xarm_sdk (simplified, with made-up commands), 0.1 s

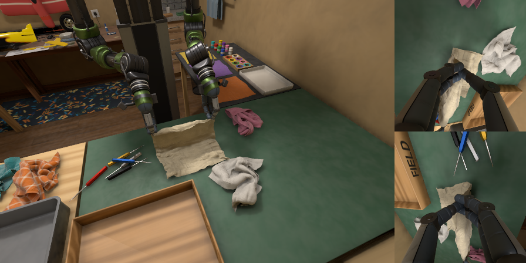R 469 -85 142, 26 0 -97, -97 0 -26, 0, tips 0 -1 143, 12 -2 146, -12 -2 146. L 471 157 143, 26 0 -96, 95 17 26, 0, tips 0 5 146, 12 -2 147, -12 -4 147. Base. Camera 986 -65 600, -68 21 -70, 32 95 -4
right.set_servo_cartesian([468.6, -85.2, 142.4, -164.9, 0.2, -90.2])
right.set_gripper_position(0)
right.move_thumb(0.0, -1.2, 142.8)
right.move_index(11.5, -1.6, 145.7)
right.move_middle(-11.5, -1.6, 145.8)
left.set_servo_cartesian([470.7, 156.6, 142.6, 165.0, 2.8, 99.4])
left.set_gripper_position(0)
left.move_thumb(0.0, 5.0, 145.6)
left.move_index(11.5, -2.0, 147.0)
left.move_middle(-11.5, -3.5, 147.2)
base.move(0.0, 0.0, 0.0)

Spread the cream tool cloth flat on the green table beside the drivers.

right.set_servo_cartesian([428.0, -85.4, 106.7, -167.4, 0.1, -90.2])
right.move_thumb(0.0, 18.9, 129.8)
right.move_index(11.5, -20.3, 133.8)
right.move_middle(-11.5, -21.1, 133.8)
left.set_servo_cartesian([430.1, 157.4, 106.9, 167.6, 2.4, 99.5])
left.move_thumb(0.0, -22.9, 127.4)
left.move_index(11.5, 20.0, 134.1)
left.move_middle(-11.5, 19.3, 134.4)
base.move(0.0, 0.1, 0.0)
